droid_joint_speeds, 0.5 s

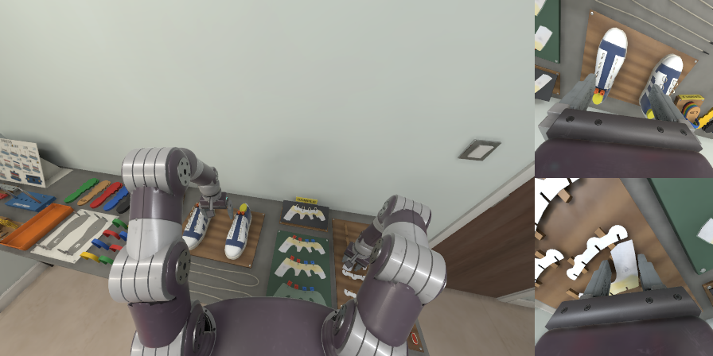R joints 33 46 44 80 0 10 7, 359 -381 18, 0 0 -100, 64 77 0, 49. L joints 4 27 14 102 0 38 -4, 455 214 251, 0 0 -100, 0 100 0, 94. Torso joints 810. Base. Camera 25 1 882, 72 2 -69, 2 -100 0

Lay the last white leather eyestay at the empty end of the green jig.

[0.00, 0.00, 0.00, 0.00, 0.02, -0.01, -0.03, 0.59, 0.00, 0.00, 0.00, 0.00, 0.00, 0.00, 0.00, 0.00, 0.000, 0.000, 0.000, 0.000]
